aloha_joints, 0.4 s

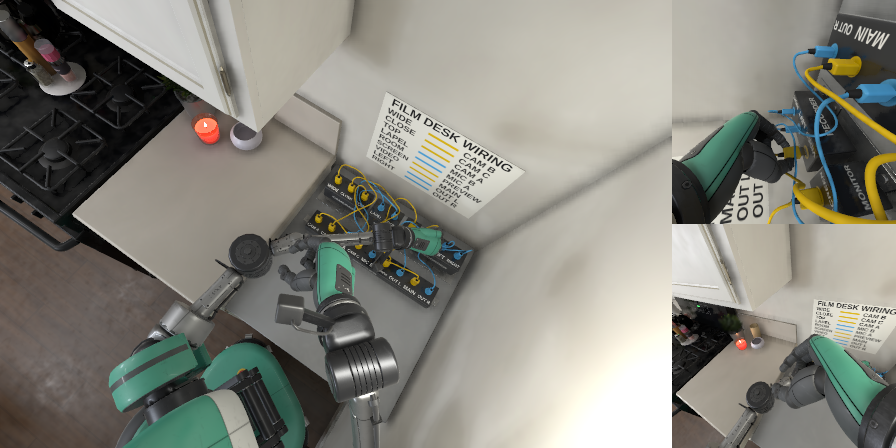R joints 139 -7 -48 47 102 -85 53, 401 204 506, -38 55 -74, 82 57 0, 10, tips 15 29 124, 15 65 126, 6 43 74, -10 40 66, -22 39 59. L joints 105 28 -90 54 81 -27 -44, 834 161 100, 72 25 -65, -44 89 -15, 5, tips 13 -33 124, 16 -61 126, 7 -45 62, -10 -43 56, -22 -42 51. Torso joints 159. Base. Camera 353 72 1028, 25 26 -93, 85 -52 8
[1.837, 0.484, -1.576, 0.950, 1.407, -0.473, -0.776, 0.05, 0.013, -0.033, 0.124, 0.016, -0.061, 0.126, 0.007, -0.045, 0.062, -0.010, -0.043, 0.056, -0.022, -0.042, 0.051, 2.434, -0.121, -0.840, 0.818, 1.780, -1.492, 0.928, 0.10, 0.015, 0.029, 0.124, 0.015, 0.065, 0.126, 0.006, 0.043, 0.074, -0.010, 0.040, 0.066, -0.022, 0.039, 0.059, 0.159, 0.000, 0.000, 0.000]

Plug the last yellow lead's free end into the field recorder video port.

[1.830, 0.489, -1.575, 0.956, 1.400, -0.459, -0.771, 0.00, 0.019, -0.065, 0.110, 0.022, -0.029, 0.110, 0.007, -0.045, 0.062, -0.010, -0.044, 0.055, -0.022, -0.042, 0.051, 2.434, -0.121, -0.840, 0.817, 1.780, -1.492, 0.928, 0.10, 0.015, 0.029, 0.124, 0.015, 0.064, 0.126, 0.006, 0.043, 0.074, -0.010, 0.041, 0.067, -0.021, 0.039, 0.059, 0.160, 0.000, 0.000, 0.000]
